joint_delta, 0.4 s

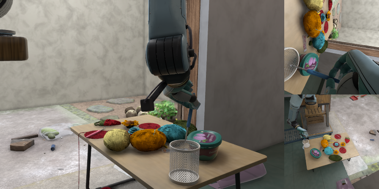R joints 12 58 -34 128 -71 -88 -56, 736 -235 199, 78 -10 -62, 12 99 0, 0, tips 18 36 107, 19 54 108, 7 44 66, -10 42 59, -22 41 53. Torso joints 358. Camera 236 -737 349, 55 82 -17, 83 -55 0

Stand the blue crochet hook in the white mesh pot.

R521595536456545483456500t500504498i500496498m500500500r500500500l500500499
